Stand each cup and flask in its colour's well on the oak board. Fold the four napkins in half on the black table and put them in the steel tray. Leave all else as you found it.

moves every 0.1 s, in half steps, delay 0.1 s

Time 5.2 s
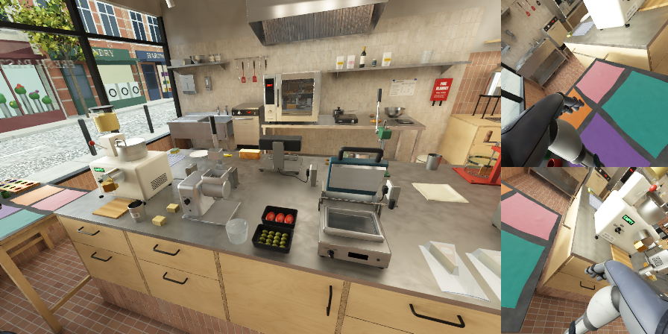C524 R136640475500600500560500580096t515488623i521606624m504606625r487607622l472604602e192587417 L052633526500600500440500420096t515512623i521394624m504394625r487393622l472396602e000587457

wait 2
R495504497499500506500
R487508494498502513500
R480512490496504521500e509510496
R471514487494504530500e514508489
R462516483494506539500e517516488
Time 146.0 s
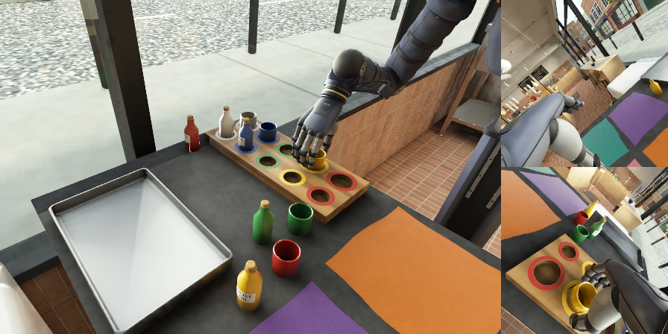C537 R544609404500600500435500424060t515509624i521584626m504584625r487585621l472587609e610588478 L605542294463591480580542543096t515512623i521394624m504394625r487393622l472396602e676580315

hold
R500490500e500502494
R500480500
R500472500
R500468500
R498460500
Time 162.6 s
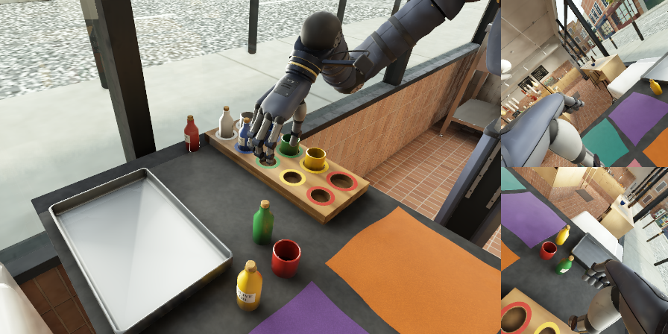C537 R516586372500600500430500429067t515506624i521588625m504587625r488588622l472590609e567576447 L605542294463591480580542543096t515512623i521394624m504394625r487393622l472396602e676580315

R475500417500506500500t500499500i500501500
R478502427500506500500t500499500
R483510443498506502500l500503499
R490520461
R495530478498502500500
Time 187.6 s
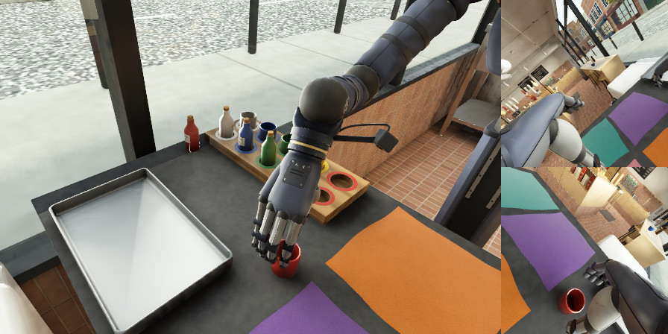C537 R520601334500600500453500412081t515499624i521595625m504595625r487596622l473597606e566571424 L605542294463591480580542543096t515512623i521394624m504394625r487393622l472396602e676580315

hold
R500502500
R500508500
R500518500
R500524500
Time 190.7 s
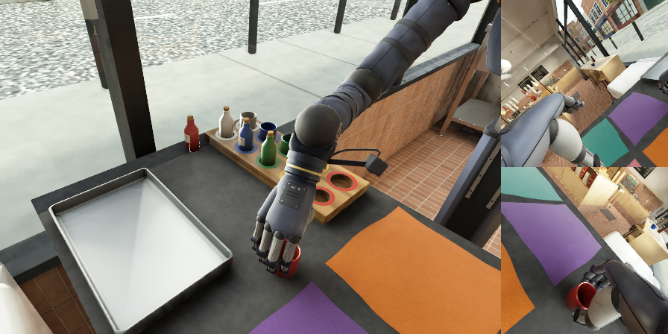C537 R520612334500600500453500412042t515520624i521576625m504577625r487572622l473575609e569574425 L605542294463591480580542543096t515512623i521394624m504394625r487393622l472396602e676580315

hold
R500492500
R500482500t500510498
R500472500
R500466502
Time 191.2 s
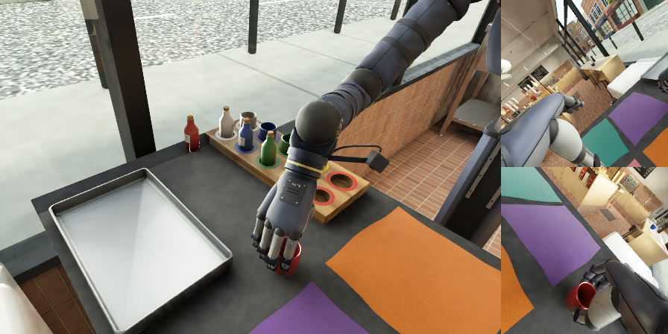C537 R520608334500600500453500412041t516520624i521576625m504577625r487571622l473573609e568573425 L605542294463591480580542543096t515512623i521394624m504394625r487393622l472396602e676580315

R500454502
R504444506
R519448523
R536462542
R551480557
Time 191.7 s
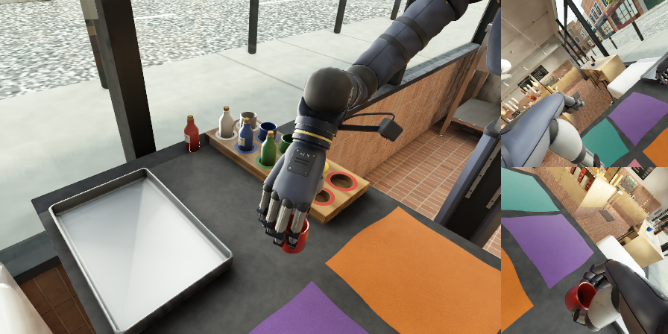C537 R524596339499600500453500412041t515520624i521576625m504577625r487571622l473573609e566573430 L605542294463591480580542543096t515512623i521394624m504394625r487393622l472396602e676580315

R558492569
R560498573
R562500573
R562500573
R562500573
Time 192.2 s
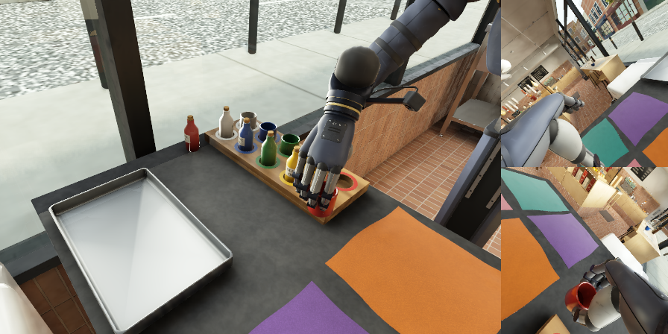C537 R540595359499600499453499412041t515520624i521576625m504577625r487571622l473573609e573580450 L605542294463591480580542543096t515512623i521394624m504394625r487393622l472396602e676580315

R560500575
R556500577
R550500577
R542500576
R530504568
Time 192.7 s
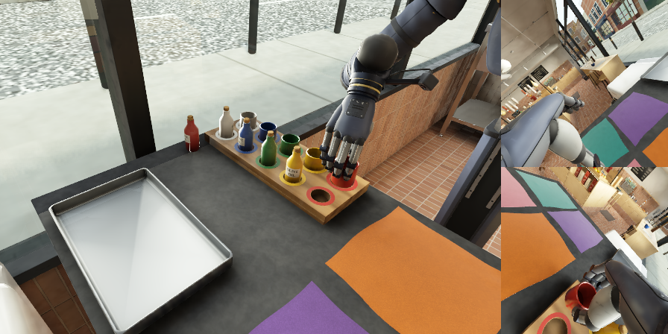C537 R555594380499600499453499412041t515520624i521576625m504577625r487571622l473573609e582580472 L605542294463591480580542543096t515512623i521394624m504394625r487393622l472396602e676580315

R521510555
R514522537
R507532520
R502530508
R500520502
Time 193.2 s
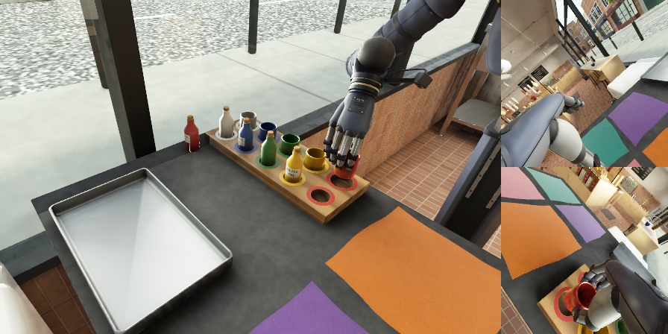C537 R558600389500600500453500412041t515520624i521576625m504577625r487571622l473573609e588578483 L605542294463591480580542543096t515512623i521394624m504394625r487393622l472396602e676580315

R500510500
hold
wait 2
R502504500
R502510500
R502512500t499510499
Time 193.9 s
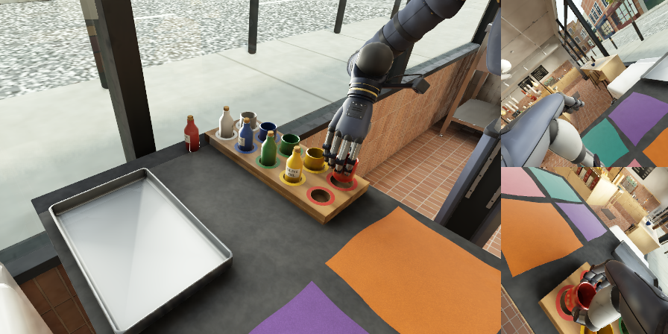C537 R558602389500600500453500412041t515520624i521576625m504577625r487571622l473573609e589579484 L605542294463591480580542543096t515512623i521394624m504394625r487393622l472396602e676580315

R500512500
R500514500
R500516500
R502514502t501509498
R502514502t501508499i499495500
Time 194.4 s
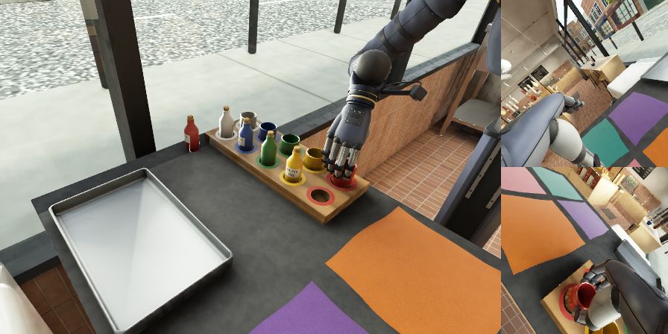C537 R558606389500600500453500412041t514520624i521575625m504577625r487571622l473573609e591579485 L605542294463591480580542543096t515512623i521394624m504394625r487393622l472396602e676580315

R500514500t501507499
R500512500t501508499
R500506500t500507499m501497500
Rt500506499i500496499
Rt500505499i500497499
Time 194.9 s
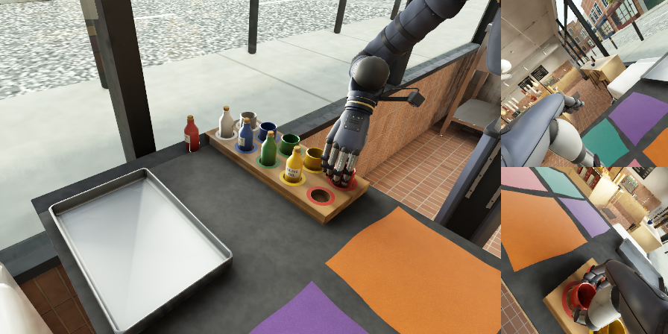C537 R558609389500600500453500412042t515519624i521575625m504577625r487571622l473573609e592579485 L605542294463591480580542543096t515512623i521394624m504394625r487393622l472396602e676580315

Rt500504499i500498499m500498499
Rt500503500i500498500m500498500
Rt500501500i500499500m500499500
Rt500499500i500501500m500501500r500501500l500501500
Rt500498500i500502500m500502500r500503500l500503500
Rt500497500i500503500m500504500r500504500l500504500
Rt500496500i500504500m500505500r500505500l500505500
Rt500494500i500506500m500505500r500511500l501507500
Rm500503500
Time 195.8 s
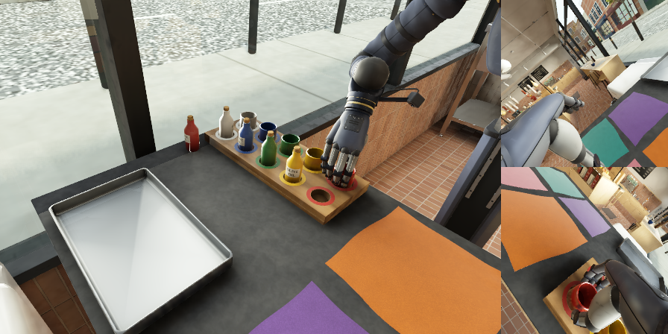C537 R558609389500600500453500412051t514514624i521580625m504582625r487576622l473578609e592579485 L605542294463591480580542543096t515512623i521394624m504394625r487393622l472396602e676580315

Rm500501500l500507500
Rt501499500l499504500
hold
hold
R500490500
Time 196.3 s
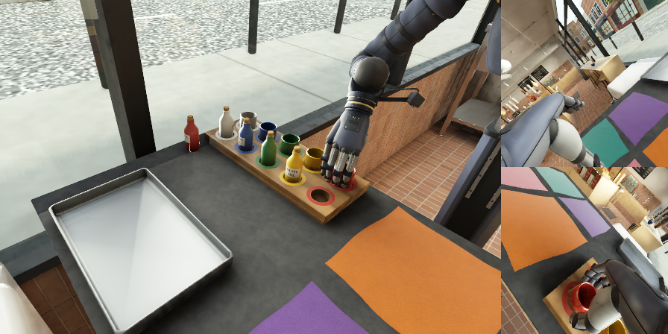C537 R558609389500600500453500412058t515511624i521583625m504583625r487584622l473585609e592579485 L605542294463591480580542543096t515512623i521394624m504394625r487393622l472396602e676580315

R500480500
R500472500
R500468500e491502490
R500462500e487502489
R500454500e479496489
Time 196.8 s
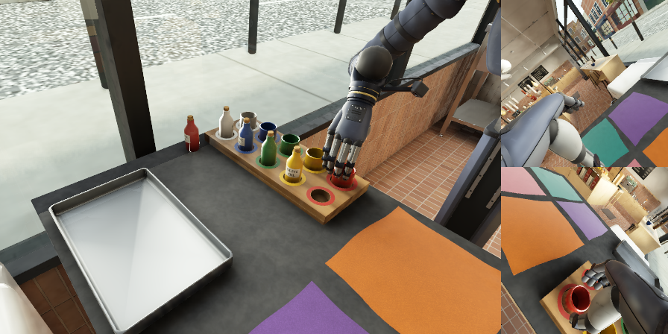C537 R558601389500600500453500412058t515511624i521583625m504583625r487584622l473586609e590579483 L605542294463591480580542543096t515512623i521394624m504394625r487393622l472396602e676580315

R500442500
R498434500
R484436505500502500500
R467444514t500499500l500501500
R443466525500502500500
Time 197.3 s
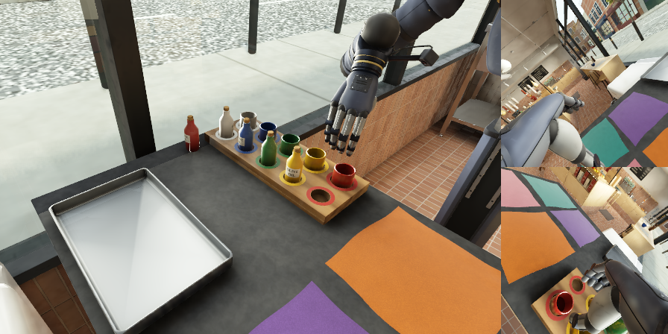C537 R555585390500600500452500412058t515510624i521583625m504583625r487584622l472586609e580575480 L605542294463591480580542543096t515512623i521394624m504394625r487393622l472396602e676580315

R422488534500504500500i500501500m500501500r500501500l500501500
R414500537500506500500
R412502539500506500500t500499500i500501500l500501500e489482515
R412500539500506500500e486484509
R414500537500504500500t500499500i500501500m500501500r500501500e484482507
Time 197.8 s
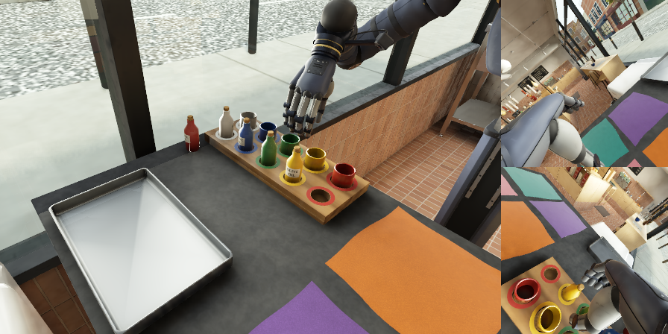C537 R531583400500600500448500415060t515509624i521584625m504584625r487585622l472588609e576570485 L605542294463591480580542543096t515512623i521394624m504394625r487393622l472396602e676580315

R412500537500504500500t500499500
R412498539500506502500t500499500i500501500m500501500
R412500539500506502500
R412500537500506500500t500499500i500501500m500501500r500501500l500501500
R414500537
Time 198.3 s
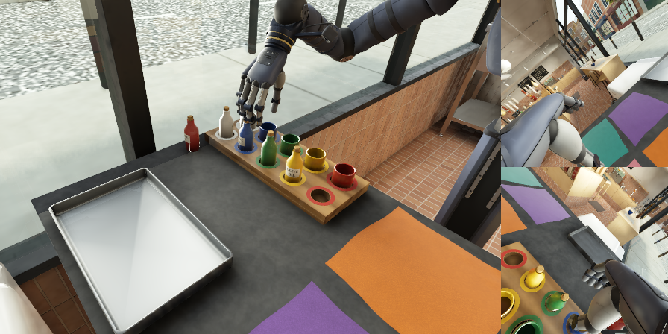C537 R507583410501600500444500417062t515508624i521586625m504585625r487586622l472588609e569564485 L605542294463591480580542543096t515512623i521394624m504394625r487393622l472396602e676580315

R414500537500504502500t500499500i500501500m500501500
R414500539500506502500t500499500
R412498539500506502500t500499500i500501500m500501500r500501500l500501500
R414498537500506502500t500499500
R416500535t500499500m500501500
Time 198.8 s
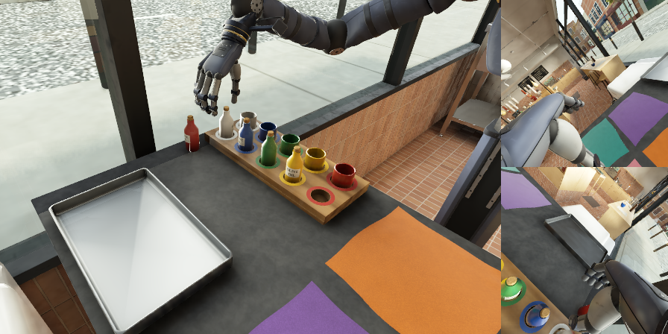C537 R482583421500600500440500420064t515507624i521587625m504587625r487587622l472590609e560558479 L605542294463591480580542543096t515512623i521394624m504394625r487393622l472396602e676580315

R426502532502504502500
R439506525502504500500
R457516518500504500500
R473528512
R486536507
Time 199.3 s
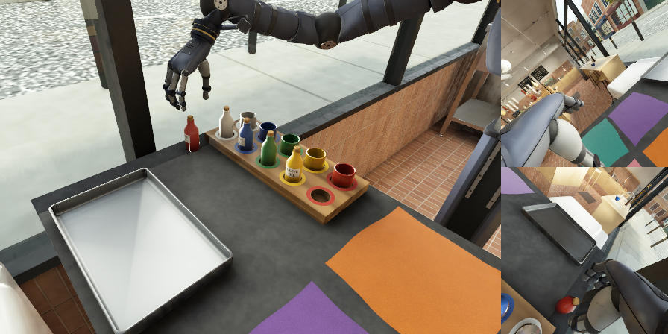C537 R467587427501600500438500421065t515507624i521587625m504587625r487587622l472590609e553553472 L605542294463591480580542543096t515512623i521394624m504394625r487393622l472396602e676580315

R496538502
R500532500
R500522500
R500510500
hold
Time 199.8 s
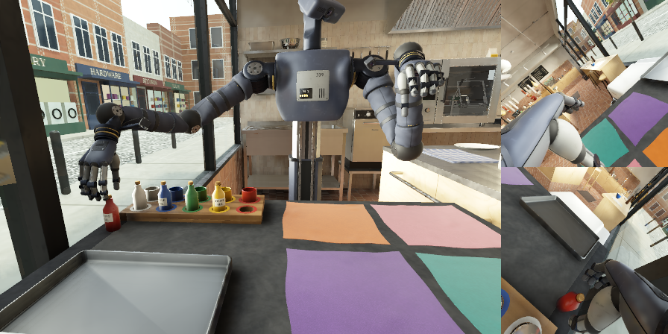C514 R405553416500600500506500400065t515507624i521587625m504587625r487587622l472590609e442514506 L597501408486591460531542585096t515512623i521394624m504394625r487393622l472396602e636539471

R502500501
hold
R500500500
R500508500
R500520500
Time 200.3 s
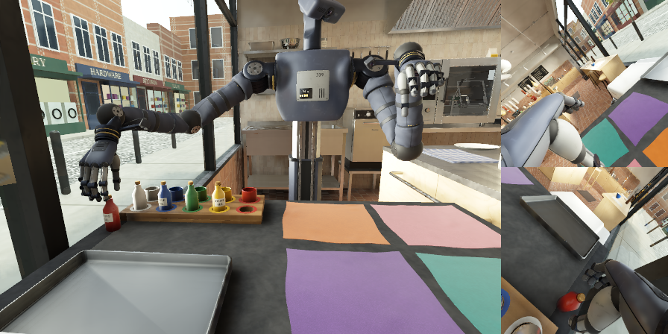C514 R405554416500600500506500400065t515507624i521587625m504587625r487587622l472590609e442515506 L597501408486591460531542585096t515512623i521394624m504394625r487393622l472396602e636539471

R498526499
R498526499
R500526500
R500526500
R498526499499500502500
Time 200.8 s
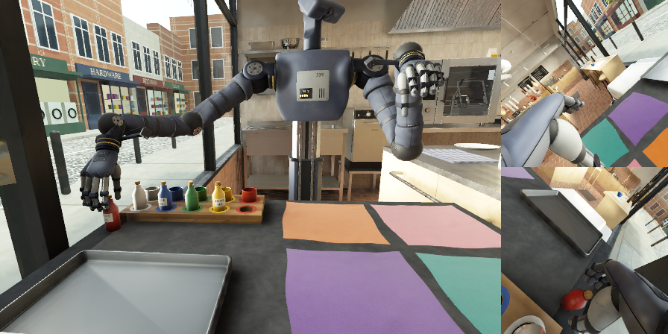C514 R404562415500600500506500400065t515507624i521587625m504587625r487587622l472590609e444516505 L597501408486591460531542585096t515512623i521394624m504394625r487393622l472396602e636539471

R498526499
R500526500
R501520498
R500510500
R500502500
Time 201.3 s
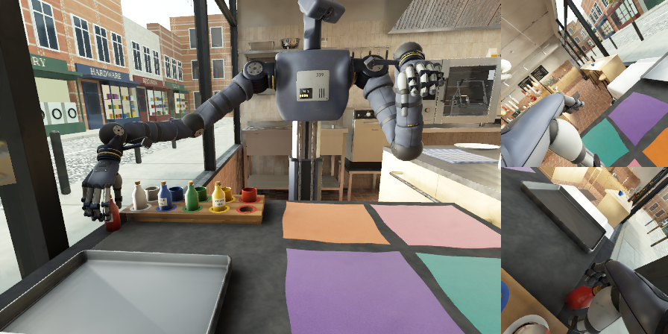C514 R404567415500600500506500400065t515507624i521587625m504587625r487587622l472590609e445518504 L597501408486591460531542585096t515512623i521394624m504394625r487393622l472396602e636539471

hold
Rt500505500i500496500m500496500r501496500l500495500
Rt500512500i500488500m500488500r501489500l500488500
Rm500488500r500489500l500489500
Rt500504500i500498500m500499500r500495500l500496500
Ri500498500m500498500r500497500l500498500
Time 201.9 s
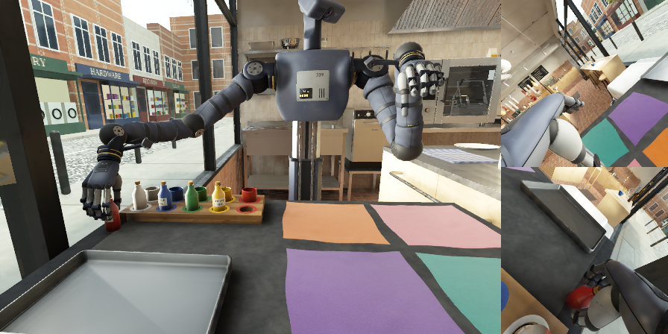C514 R404567415500600500506500400044t515517624i521576625m504577625r488577622l472578609e445518504 L597501408486591460531542585096t515512623i521394624m504394625r487393622l472396602e636539471

Rt500500499
Rt500505499i500495499m500496499
Rt500501500i500499500m500499500
Rt500505500i500498500m500499500
Rt500500501i500501501
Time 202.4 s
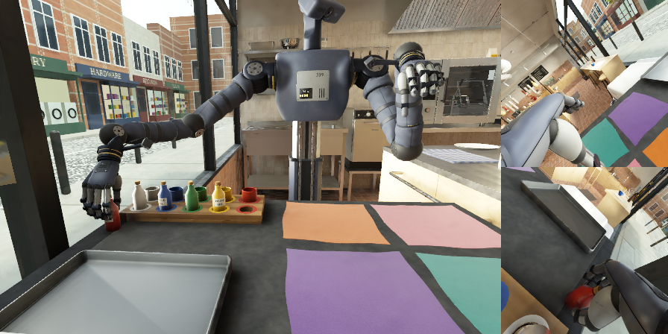C514 R404567415500600500506500400040t515519624i521574625m504575625r488575622l472577609e445518504 L597501408486591460531542585096t515512623i521394624m504394625r487393622l472396602e636539471

Rt500503500i500498500m500499500r500497500l500497500
Rt500501500m500497500
Rt500503500i500497500m500499500l500498500
Rt500501500i500499500m500498500
Rt500503500i500498500m500499500r500498500l500498500
Rt500508499i500496499m500498500r500495500l500495500
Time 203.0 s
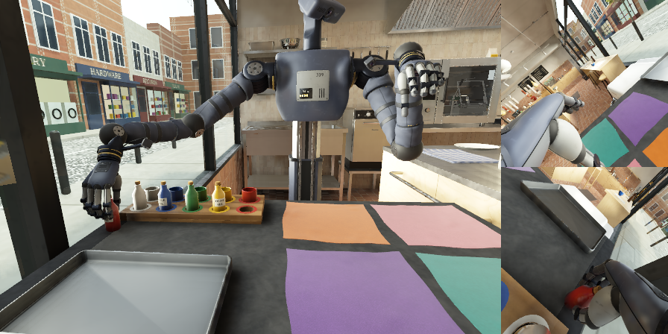C514 R404567415500600500506500400035t515522624i521572625m504572625r488572622l472574609e445518504 L597501408486591460531542585096t515512623i521394624m504394625r487393622l472396602e636539471

Rt500505499i500497499
Rt500506499i500497499
Rm500498499
Rt500507499i500495500m500497499r500499500l500498500
hold
R500498500t500508498m500497499r500499500
R500490500t501509498i499495499m500496499r500498500l500499500
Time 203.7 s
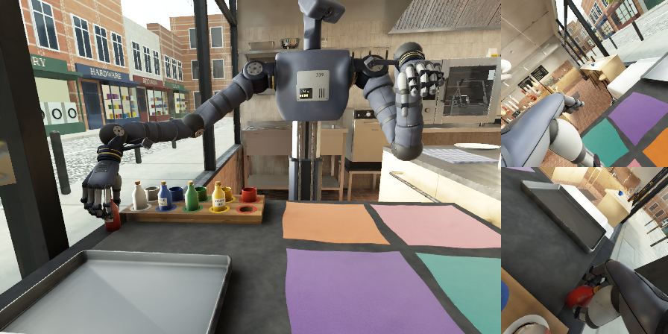C514 R404567415500600500506500400032t515524624i521570626m504572625r488566622l472568609e445518504 L597501408486591460531542585096t515512623i521394624m504394625r487393622l472396602e636539471

R500480500
R500472500i500494498
R500462500t500509498
R500448500t500511498i500493499m500496499
R500438500
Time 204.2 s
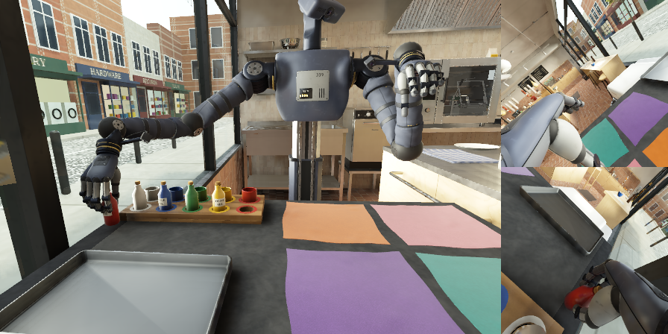C514 R404560415500600500506500400032t515524624i521570625m504571625r488565622l472567609e443516505 L597501408486591460531542585096t515512623i521394624m504394625r487393622l472396602e636539471

R506432499t501511498
R520432498
R548452494t501509498i499494498
R574476490t501508498
R591492488t501507499i500495499
